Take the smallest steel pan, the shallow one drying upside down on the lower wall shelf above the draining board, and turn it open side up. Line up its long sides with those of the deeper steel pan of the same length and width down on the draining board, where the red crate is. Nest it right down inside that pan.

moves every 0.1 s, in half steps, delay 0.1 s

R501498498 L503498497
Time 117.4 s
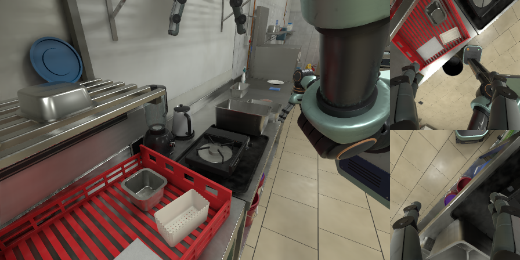C529 R640617499500600500403500474126t500425646i512574647m488574647e660581425 L506502364500600500597500526126t500575645i512426647m488426647e526478294

R501494498 L503500497
R501486498e500486502 Le491494498
R501476498e500476502 Le486488493
R501472498e500468500 Le482486492
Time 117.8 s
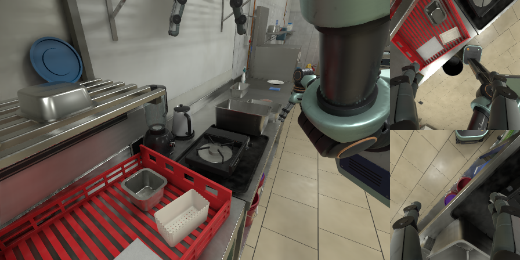C529 R640615499500600500403500474126t500425646i512574647m488574647e660579425 L506502364500600500597500526126t500575645i512426647m488426647e524477293

R503474497e500472500 Le482488494
R503478497e500476502 L503496497e487490497
Le494492500
hold
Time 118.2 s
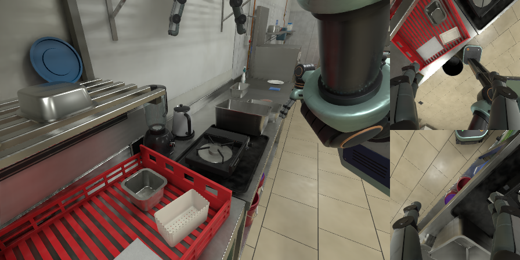C529 R640610499500600500403500474126t500425646i512574647m488574647e660574425 L506502364500600500597500526126t500575645i512426647m488426647e521475292

hold
R501496498
hold
R501496498 E499500
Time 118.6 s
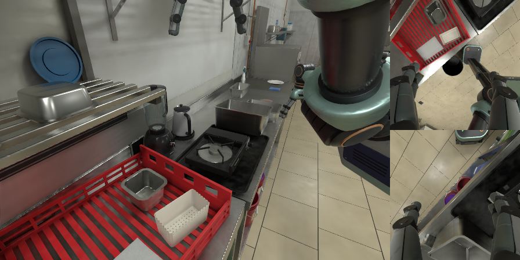C529 R640611499500600500403500474126t500425646i512574647m488574647e660574425 L506502364500600500597500526126t500575645i512426647m488426647e521475292

E486502
E458504
E426508
E402510
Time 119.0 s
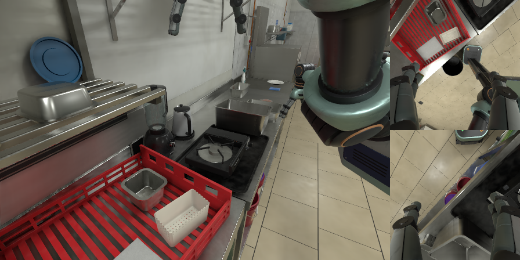C529 R640610499500600500403500474126t500425646i512574647m488574647e660574425 L506502364500600500597500526126t500575645i512426647m488426647e521475292

E400511
E419508
hold
hold
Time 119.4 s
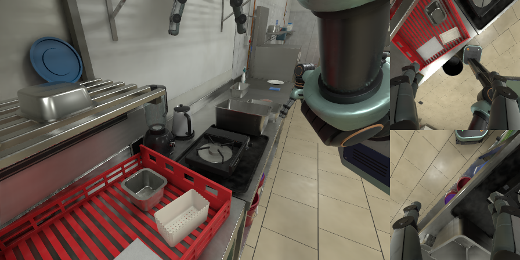C529 R640610499500600500403500474126t500425646i512574647m488574647e660574425 L506502364500600500597500526126t500575645i512426647m488426647e521475292

hold
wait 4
Lt500501500i500499500m500499500
Lt500507496i500493497m500493497
Lt500516490i500483491m500483491
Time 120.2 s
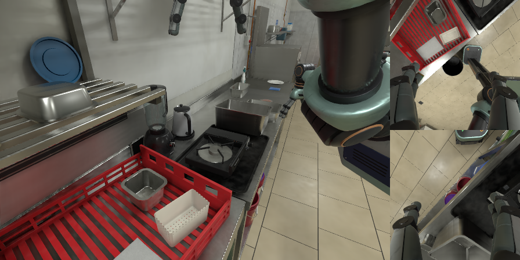C529 R640611499500600500403500474126t500425646i512574647m488574647e660574425 L506502364500600500597500526126t500577645i512424646m488424646e521475292

Lt500523483i500476485m500476485
Lt500521483i500478484m500478484
hold
Li500493494m500493494
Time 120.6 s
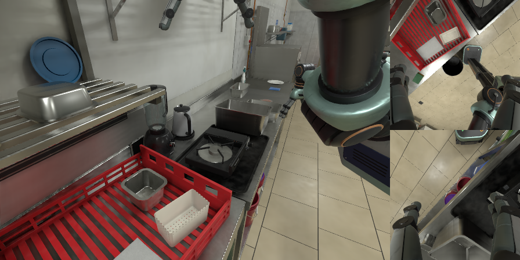C529 R640610499500600500403500474126t500425646i512574647m488574647e660574425 L506502364500600500597500526126t500598629i512402632m488402632e521475292

hold
hold
Rt500499499i500501499m500501499
Rt500493496i500508496m500508496
Rt500483490i500518491m500518491
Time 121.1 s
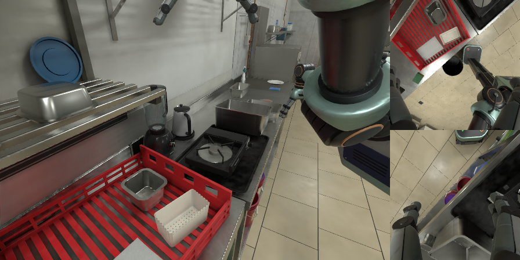C529 R640610499500600500403500474126t500422644i512577645m488577645e660574425 L506502364500600500597500526126t500602626i512398628m488398628e521475292

Rt500477483i500524485m500524485
Rt500479483i500522485m500522485
Rt500487488
hold
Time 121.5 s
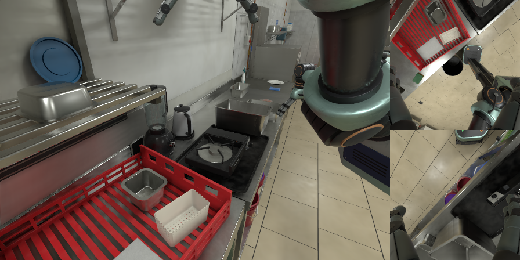C529 R640610499500600500403500474126t500400627i512600631m488600631e660574425 L506502364500600500597500526126t500602626i512398628m488398628e521475292

hold
hold
L490502501501498501500t500493506i500508505m500508505
L473504507501494501500t500488511i500514509m500514509
L448508515500490503500
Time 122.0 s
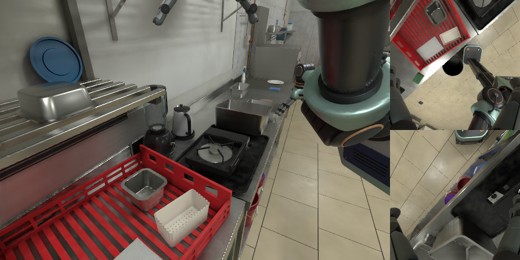C529 R640610499500600500403500474126t500398626i512602629m488602629e660574425 L505502364500600500596500527126t500599628i512401631m488401631e519476293

L425510520500486503500t500488510i500512508m500512508
L405516526501480504500t500493505
L392520527503476503500t500493504i500506504m500506504
L385522526504474504500t500495503i500502501m500502501
